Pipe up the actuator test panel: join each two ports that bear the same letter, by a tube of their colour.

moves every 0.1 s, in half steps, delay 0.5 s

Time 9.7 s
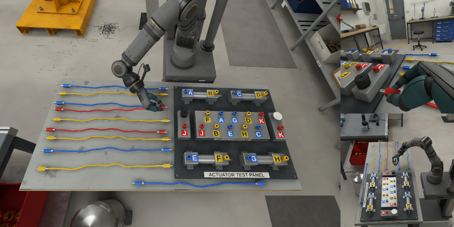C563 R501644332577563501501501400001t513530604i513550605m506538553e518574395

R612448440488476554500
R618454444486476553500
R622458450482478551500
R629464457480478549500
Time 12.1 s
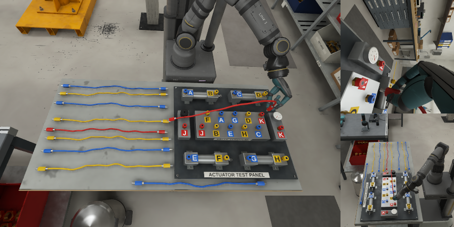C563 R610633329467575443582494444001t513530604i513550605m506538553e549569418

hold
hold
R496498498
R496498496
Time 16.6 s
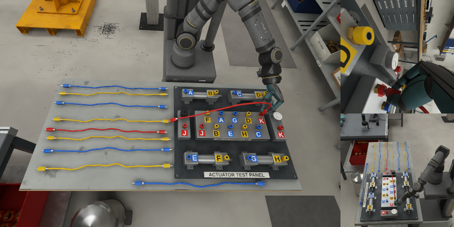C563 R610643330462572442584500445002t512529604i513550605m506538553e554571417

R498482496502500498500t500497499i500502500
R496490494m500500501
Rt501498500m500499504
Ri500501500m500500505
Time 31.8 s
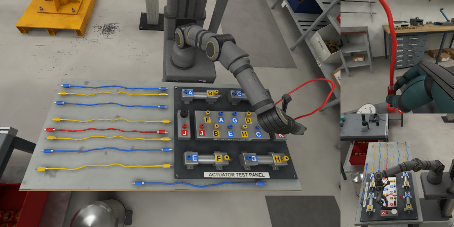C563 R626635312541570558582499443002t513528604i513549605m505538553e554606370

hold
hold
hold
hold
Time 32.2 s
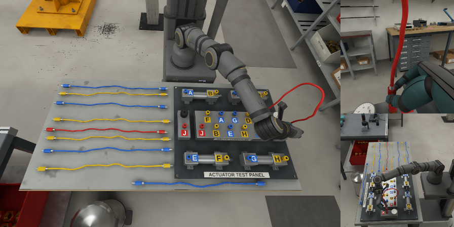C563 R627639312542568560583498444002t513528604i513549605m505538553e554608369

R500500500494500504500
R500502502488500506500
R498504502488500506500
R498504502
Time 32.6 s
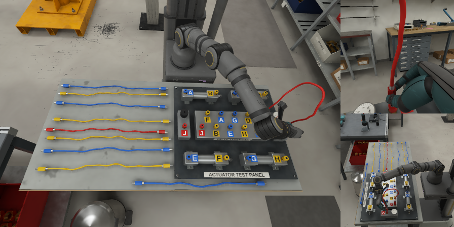C563 R627639312542568560583498444002t513528604i513549605m505538553e554608369

R498506500
R500506500
R498508500
R498508502
hold
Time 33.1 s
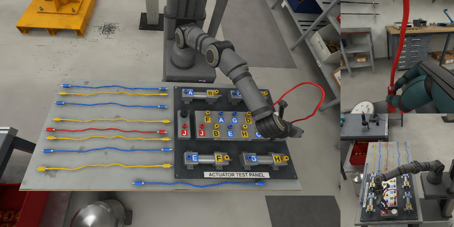C563 R627640312540572556583498444002t513528604i513549605m505538553e554605370

R500504500
hold
hold
hold
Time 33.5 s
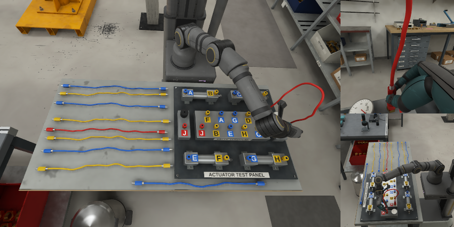C563 R627641312540573556583498444002t513528604i513549605m505538553e554605370

hold
R498508500
R498512502
R498516502
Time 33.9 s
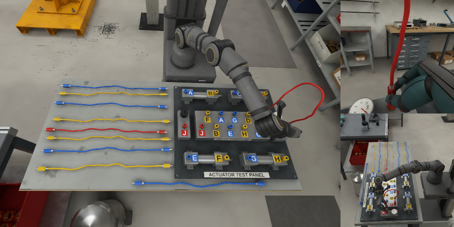C563 R627641312540573556583498444002t513528604i513549605m505538553e555605370

R500518502
R500516502
hold
hold
hold
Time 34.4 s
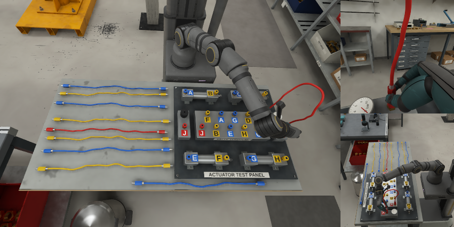C563 R627642312540573556583497444002t514529604i513549605m505538553e554605371

hold
R498514500
R498516500t501519492i504482492
R498510500t500507498i501493498
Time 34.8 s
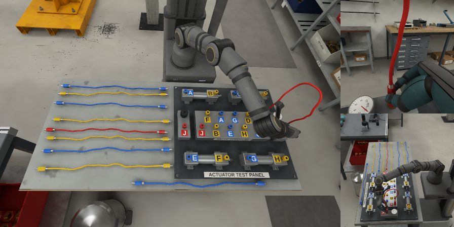C563 R627643312540573556583497444002t514529604i513549605m505538553e554605371

R500500500500498502500t500499500i500501500
R500492498494500508500t499498500i500501500
R498482498485500515500t499498500i500501500
R496472496475500521500t499498500i500502500
R494466494471500523500t500498500
R496470496477500519500
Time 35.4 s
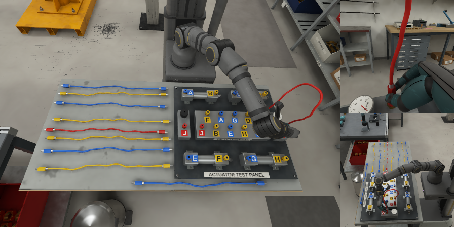C563 R627643312540573556583497444003t515528604i513550605m505538553e554605370

R498478502i500501500m500500501
Rt500499500i500502500m500499504
Rt499499500m500499503
Rm500499506
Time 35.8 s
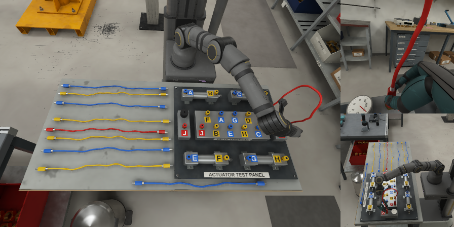C563 R626640311533581548583499445007t514525604i513552605m505538553e556601373

Ri500501500m500500504
Rt499499501
Rm500500502
Rm500500502
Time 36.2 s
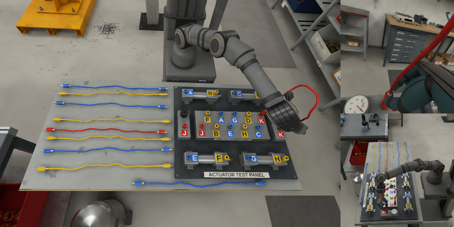C563 R626637311528587542583500445009t514524604i513554605m505537555e557599375

hold
Rm500500502
hold
hold
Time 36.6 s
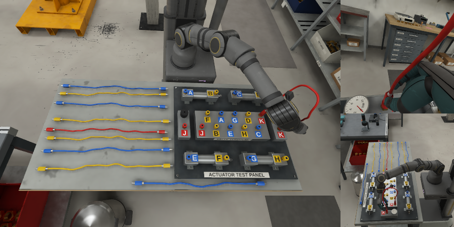C563 R626637311528587542583500445011t513523605i513555605m505537561e557599375

R498496502
R498494504t500504500i500498500
Rt500506500i500496500
Rt500506500
Rt500506500i500496500
Rt500505499i500496500
Rt500506499i500496500
Rt500504500i500496500
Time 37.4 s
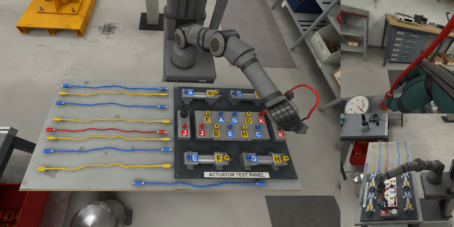C563 R626637312528587542583500445008t513524605i513555605m505536562e557598376

Rt500504499i500496499
Rt501514495i502486495m500500498
Rt502523490i504477490m500500497
Rt503525488i505475488
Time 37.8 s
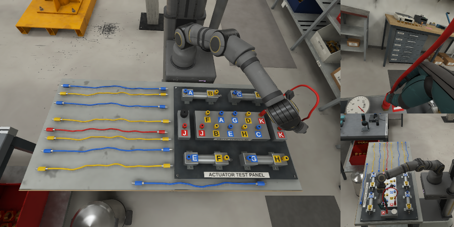C563 R626637312528587542583500445000t513531605i513550605m505536562e557598376

R500502502m500500497e508502504
R500506502
R502512504m500500497
R500516502
R500518502m500500497
R500520502
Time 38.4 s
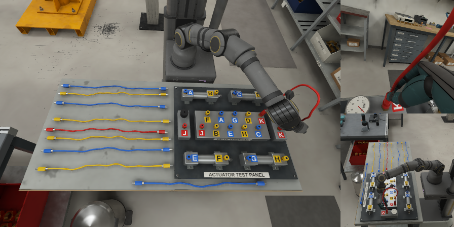C563 R626637312528587542583500445000t513533605i514548606m506537559e557598376

Rm500500498
Rm500501498
hold
hold
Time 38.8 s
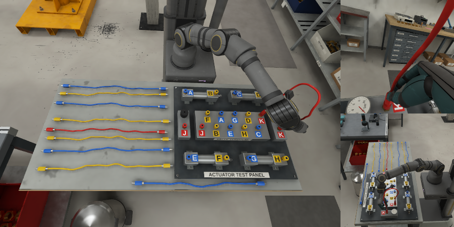C563 R626637312528587541583499445000t513533605i513548606m506537556e558598376

R500520498
R500524498
R502526498
R502530498
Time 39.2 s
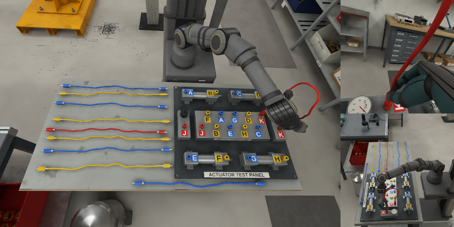C563 R626637313528587541583499445000t513533604i514548606m506538553e558598377

R500532500
R498534500
hold
R498524502
R500514500
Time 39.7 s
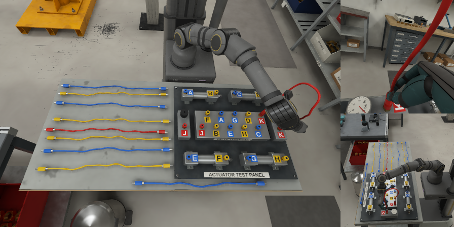C563 R627638312529587541583499445000t513533604i514548606m506538553e558598376

R500502500
R502492500
R500486500
R500486500
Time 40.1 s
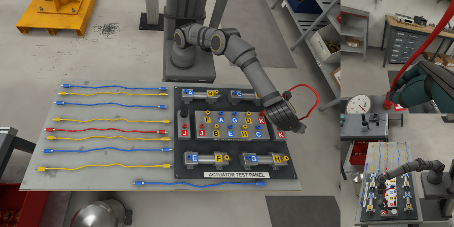C563 R626639312529587541583499444000t513533604i514548606m506538553e558598376

hold
hold
hold
Rt502520492i504481492
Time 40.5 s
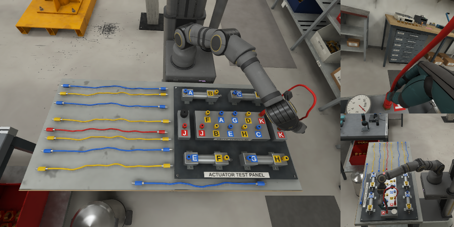C563 R626638312528587541583500445000t513533604i513548606m506538553e558598376

Rt501514495i502486495m500500501
Rt501511496i502489496
Rt500507497i501494497m500500502
Rt500497499i500502499m500499505
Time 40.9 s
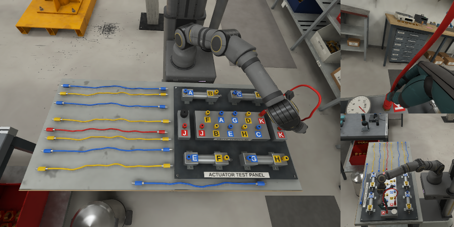C563 R627638312527587542583500445000t513532605i513548606m506538553e558598376

Rt501491500i500508500m500499507
Rt501490500i499509500
Rm500500504
hold
Rt500499500
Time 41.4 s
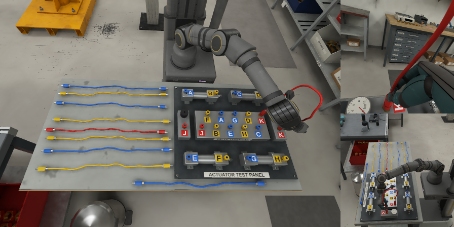C563 R627637312528587542583500445000t512532605i513548605m506538555e558598376

R496496498
R482480491502504498500
R461462479504508496500
R421458475506516492500
